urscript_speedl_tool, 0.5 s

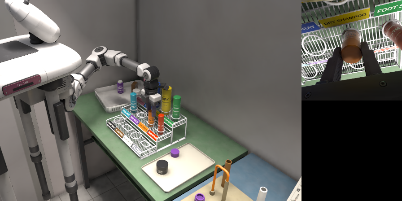R 9 813 1260, 1 100 0, 59 -1 -81, 31. Base. Camera 958, 0 51 86, 100 -1 0

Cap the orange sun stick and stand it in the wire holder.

speedl(in_tool([0.000, 0.000, 0.002, 0.00, 0.00, 0.00]), a=5)
rq_move(153)
set_base([0.000, 0.000, 0.000])
